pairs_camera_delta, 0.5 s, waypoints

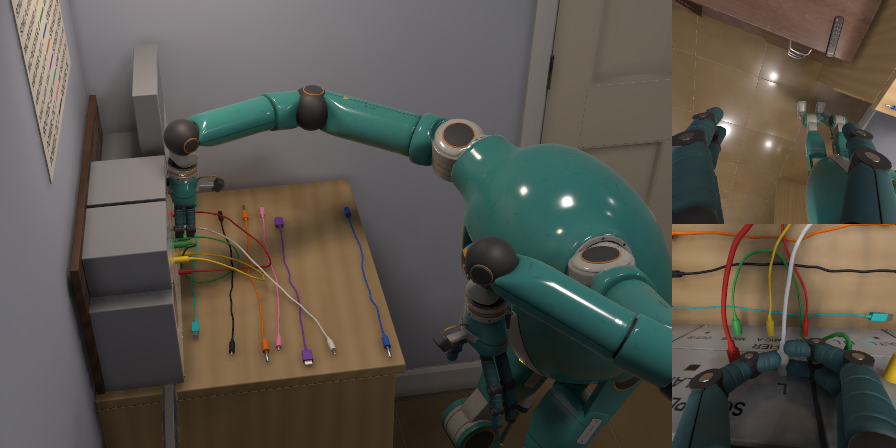R -322 12 2005, -9 77 63, 21 63 -75, 3, tips 0 -11 130, 12 8 131, -12 9 132. L 216 243 1449, 1 81 58, -42 -53 74, 126, tips 0 75 145, 12 -74 147, -12 -74 147. Base. Camera 1305, -1 -81 -58

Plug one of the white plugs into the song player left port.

R: position x=+5 y=-12 z=-12 rotation rx=-0.5 ry=-0.4 rz=-0.2 grip=+16 thumb thumb_x=+0 thumb_y=-6 thumb_z=-1 index index_x=+0 index_y=+11 index_z=+1 middle middle_x=+0 middle_y=+9 middle_z=-1 | L: position x=-3 y=+1 z=+0 rotation rx=+0.0 ry=+0.1 rz=-0.1 | base forward=+0 left=+0 turn_left=+0.0
